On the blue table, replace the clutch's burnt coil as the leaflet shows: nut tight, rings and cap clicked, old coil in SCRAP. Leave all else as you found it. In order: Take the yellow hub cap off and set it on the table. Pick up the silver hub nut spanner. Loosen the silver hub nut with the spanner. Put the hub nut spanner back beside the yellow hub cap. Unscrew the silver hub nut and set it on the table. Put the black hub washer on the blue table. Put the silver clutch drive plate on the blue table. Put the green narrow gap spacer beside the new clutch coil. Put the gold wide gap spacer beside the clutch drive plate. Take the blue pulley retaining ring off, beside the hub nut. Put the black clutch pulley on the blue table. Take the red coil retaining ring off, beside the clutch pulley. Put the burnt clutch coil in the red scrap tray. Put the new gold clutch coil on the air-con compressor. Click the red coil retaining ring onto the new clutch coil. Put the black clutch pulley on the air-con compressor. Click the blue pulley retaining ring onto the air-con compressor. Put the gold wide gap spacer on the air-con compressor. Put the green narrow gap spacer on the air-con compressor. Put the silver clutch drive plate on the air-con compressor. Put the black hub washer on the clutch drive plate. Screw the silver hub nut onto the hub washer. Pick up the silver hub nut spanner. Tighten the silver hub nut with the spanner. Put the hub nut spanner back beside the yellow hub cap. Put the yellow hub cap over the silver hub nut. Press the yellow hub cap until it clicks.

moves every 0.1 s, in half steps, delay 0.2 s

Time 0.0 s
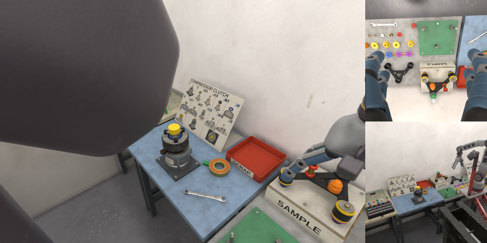C534 R560572299501600499439501579126t518426647i518574647m482574647r482426647e521473220

hold
B500502503
B500507511
B500514522
B500522533
B501530544
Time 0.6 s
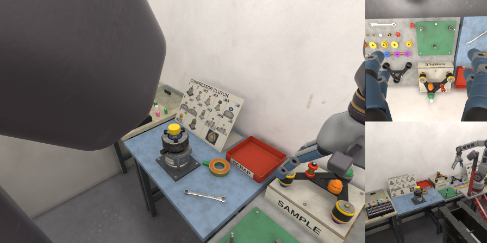C534 R557572302501600500437501578126t518426647i518574647m482574647r482426647e520473222

B502536554
B503542562
B506547568
B509551574
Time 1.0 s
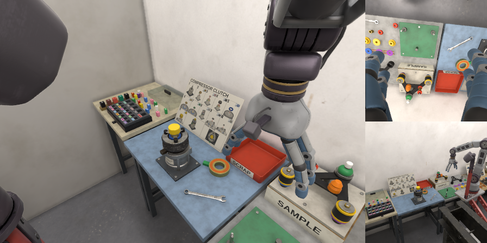C534 R534572322501600500427501569126t518426647i518574647m482574647r482426647e509473236

B512554579
B516555582
B520555582
B522554581
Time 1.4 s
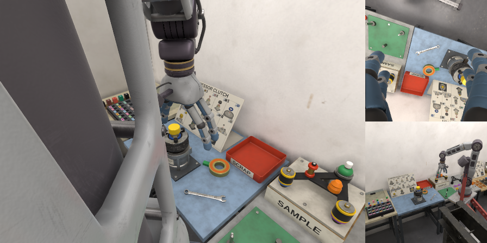C534 R493572351501600500414501551126t518426647i518574647m482574647r482426647e488473260

B524551579
B526546576
B527540571
B526535564
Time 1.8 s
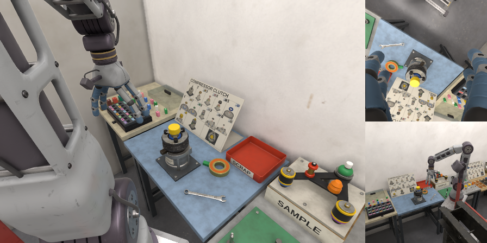C534 R446572376501600500404501530126t518426647i518574647m482574647r482426647e462473286

B523529556
B520523546
B517517536
B512511526
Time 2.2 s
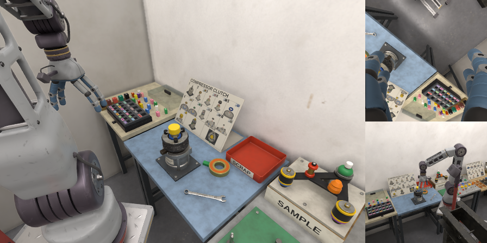C534 R411572389501600500401501512126t518426647i518574647m482574647r482426647e441473304

B507506515
hold
hold
hold
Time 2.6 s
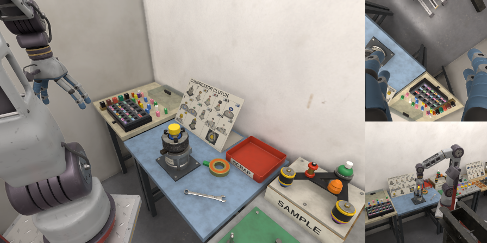C534 R398572393501600500400501505126t518426647i518574647m482574647r482426647e432473311

hold
hold
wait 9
R509502504500506500500t500503500i500497500m500497500r500503500
R523506509500514502500t500505500i500495500m500495500r500505500
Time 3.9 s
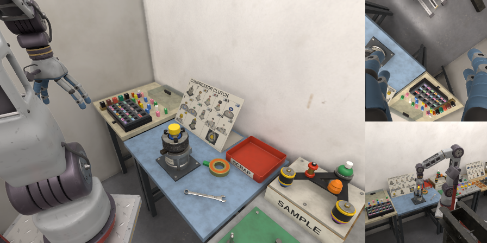C534 R399572392501600500400501505126t518426647i518574647m482574647r482426647e432473311

R542510514500520502500t500503501i500495502m500495502r500505502
R558514517500524500500t500516504i500476505m500476505r500524505
R576520519500526500500t500501499i500499499m500499499r500500499
R588522519500528500500t500509502i500485502m500485502r500515502
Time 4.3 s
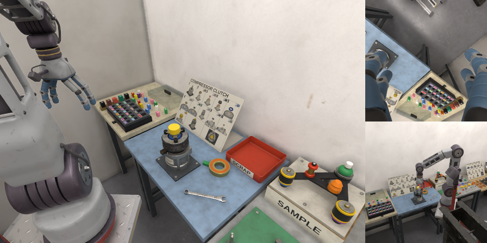C534 R405573395500600500401500516121t518431647i518568648m482568648r482432648e432473311

R599524517500530498500t500493497i500511496m500511496r500489496
R601526516500530498500
R601526516500532498500i500511497m500511497r500489497
R601524516500532498500
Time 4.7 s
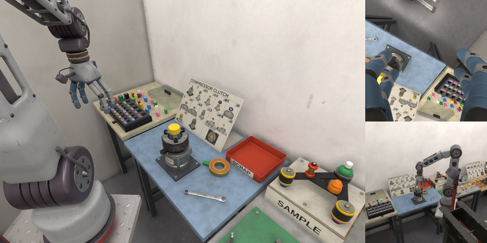C534 R424578398499600500407499536109t518435648i518561649m482561649r482439649e429473313

R601524516500532498500
R601524516500532498500
R599526513500530498500
R598524511500528498500
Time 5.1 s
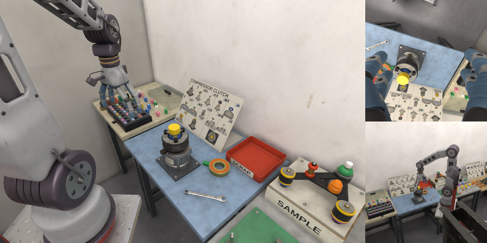C534 R445583402499600500418499557121t518431646i518568647m482568647r482432647e428472320

R586520511500528498500
R570516508500526498500
R550512506500520498500
R534508503498516498500
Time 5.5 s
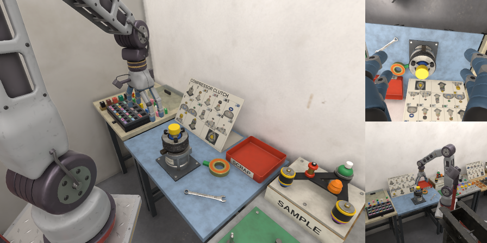C534 R464588404499600500431499573121t518431646i518568647m482568647r482431647e432473330

R516506501498510498500
hold
R500500500
hold
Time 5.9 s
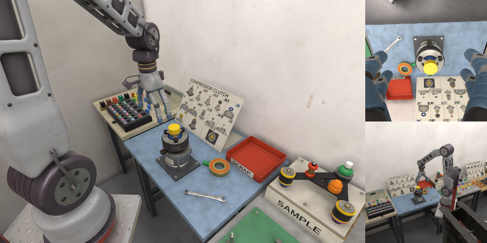C534 R470590404500600500439500579121t518431646i518568647m482568647r482431647e435473334

Rt500503501i500499500m500499500r500501500
R503504505t500507501i500495500m500495500r500505500
R507508507t500510500i500492500m500492500r500508500
R512516512t500510500i500490500m500490500r500510500
R515518517t500507500i500490500m500490500r500510500
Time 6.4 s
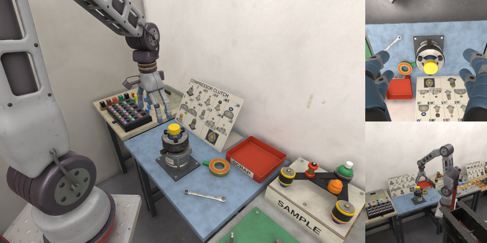C534 R471590405500600500438500579112t518436647i518565647m482565647r482435647e435473334

R518522522t500505500i500489500m500489500r500511500
R520522522t500504500i500489500m500489500r500511500
R520524520t500505500i500489498m500489498r500511498
R520524520t500507500i500489493m500489493r500511494
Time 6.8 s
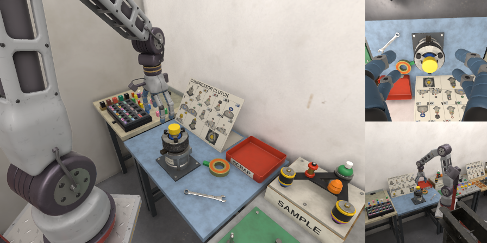C534 R474594408500600500438500579089t518446647i518552647m482552647r482448647e438475340

R520524522t500508500i500489489m500489489r500511489
R520524522t500508496i500491489m500491489r500510486
R520524522t500508492i500496493m500496493r500504493
R520524520t500508490i500497495m500497495r500503495
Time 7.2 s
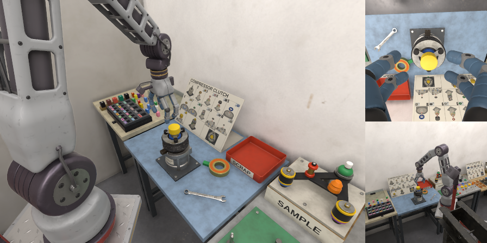C534 R478599413500600499438500579066t518455647i518537638m482537638r482463638e443477347

R520522520r500501498
R519520520t500504495
R513516515t500503495
R510512510t500503497r500501500
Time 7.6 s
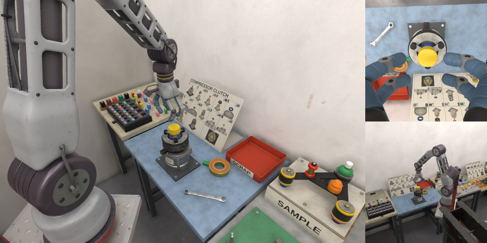C534 R483604417500600500438500579052t518464636i518532632m482532632r482468631e447479353

Rt500504501i500493498m500493498r500507498
Rt500499502i500500499m500500499r500499500
Rt500501498i500499500m500499500r500501500
Rt500500497i500504501m500504501r500497501
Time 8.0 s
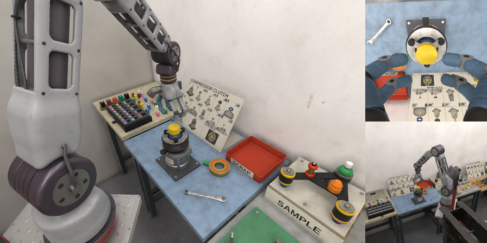C534 R484606419500600500438500579045t518468634i518529630m482529630r482471630e449481357

R500502500t500500499i500503502m500503502r500497502
R502512502
R503524505
R503540505
R504552503
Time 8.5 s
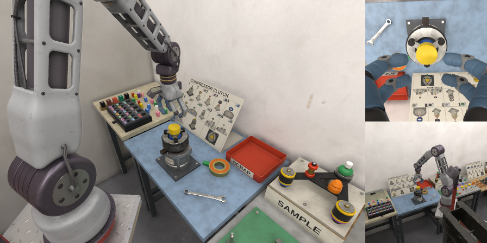C534 R484607419500600500438500579049t518467632i518533632m482533632r482467632e449481357

R504560503
R502558502
R500546500
R498532500t500502498i500499498m500499498r500501498
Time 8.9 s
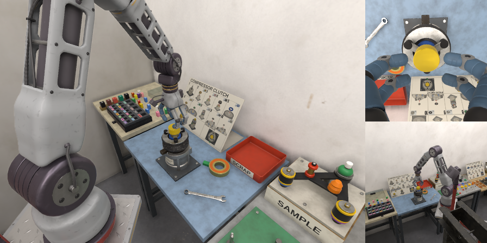C534 R485617420500600500438500579049t518467633i518533632m482533632r482467633e453485364

R500518500t500505498i500495498m500495498r500505498
R500510500
Ri500496500m500496500
Rt500503500i500495500m500495500r500505500
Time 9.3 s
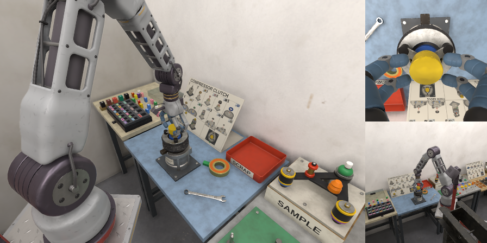C534 R485625420500600500438500579045t518470631i518531631m482531631r482469631e456488368

Rt500506500i500495500m500495500r500505500
Rt500505500i500495500m500495500r500505500
Rt500498500i500499500m500499500r500501500
Rt500506496i500487494m500487494r500512494
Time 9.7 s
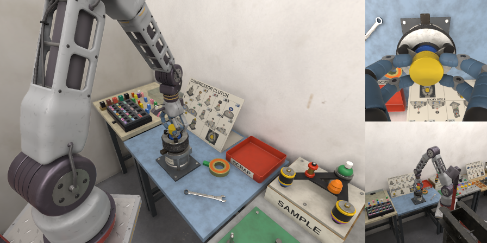C534 R485625420500600500438500579035t518474631i518526631m482526631r482474631e456488368

Rt500514492i500476486m500476486r500524486
Rt500516492i500475485m500474485r500526485
Rt500514493i500477487m500476487r500523487
hold
R500498500
R500492500
R500484500
R500476500
R502472500
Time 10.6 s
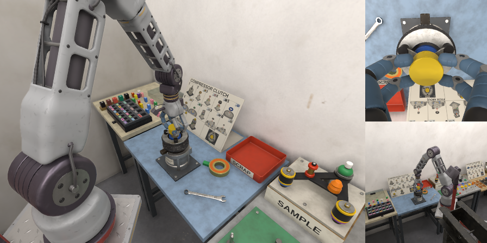C534 R485625420500600500438500579033t519475630i518525630m482525631r482475631e456488368

R503466493
R505462483i500477488
R512470460
R522484437
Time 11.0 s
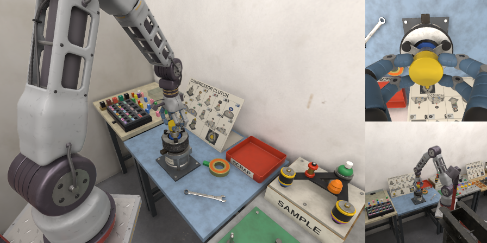C534 R485619420500600500438500579033t519475630i518525630m482525631r482475631e454485364

R533496415
R537504403
R538518397
R536530399t500516491i500474485m500474485r500527485
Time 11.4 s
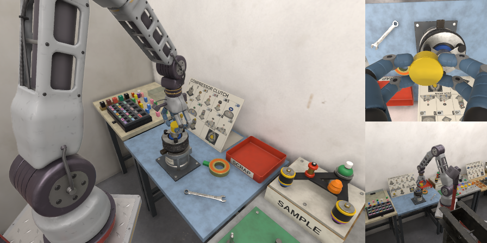C534 R490615408500600500438500579033t519475631i518525630m482525631r482475631e453481355

R535546405t499518490i500472483m500471482r500529482
R532556410t499519489i500469480m500469480r500532479
R531568416
R530574420
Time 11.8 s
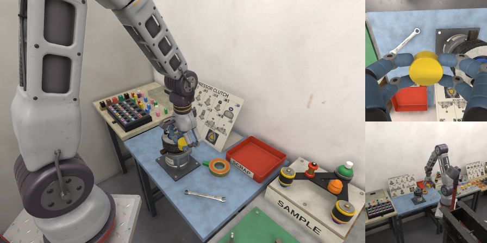C534 R498621387499600500438499579033t519475630i518525630m482525631r482474631e458480348

R529578424
R529578424
R529578426
R526582428498500498500
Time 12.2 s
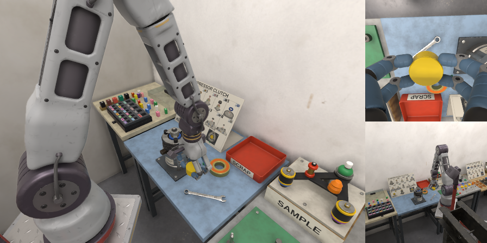C534 R504636370499600500438499579034t518475631i518525630m482525631r482475631e473486348

R522590439
R517594454
R511588476
R504576491
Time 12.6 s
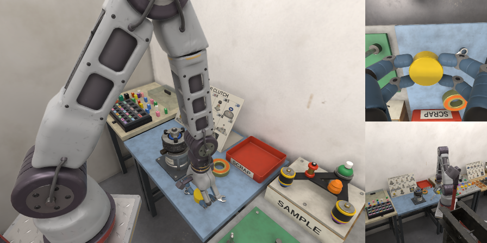C534 R509654355500600500438500579034t518475631i518525630m482526631r482475631e492498347

R502558498
R502538500
R500518500t500517490i500474485m500473484r500527484
Rt500514492i500478488m500476487r500524487
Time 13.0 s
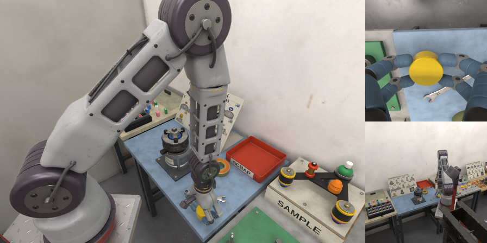C534 R511670351500600500438500579034t518475631i518525630m482526631r482475631e506512349

hold
R500500500
hold
R500506500
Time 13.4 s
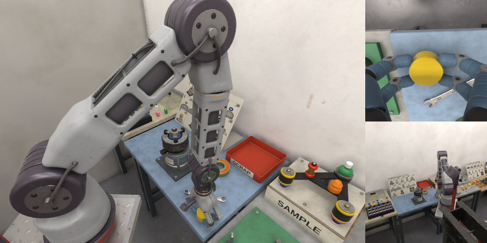C534 R511673351500600500438500579034t518474631i518525630m482526631r482474631e508515350

R500510500
R500512500
R500510500
R500500500t501516492i500476488m500475487r500525486
R500498500t501517491i500475486m500474485r500527484
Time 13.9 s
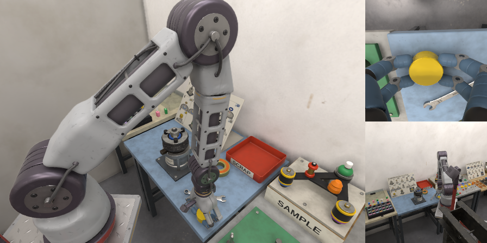C534 R511674351500600500438500579034t518474631i518525630m482525631r482474631e509516350

hold
hold
hold
hold
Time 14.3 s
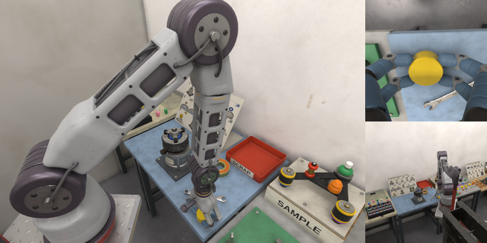C534 R511674351500600500438500579033t520476630i518525630m482525631r482475631e509516350

Rt499511494i500481491m500481490r500520490
R500498500t500503499i500494498m500494498r500507498
Rt500499500i500500501m500500501r500500501
R500498500i500501500m500501500r500499500
Rt500498500
Ri500502500m500502500r500499500
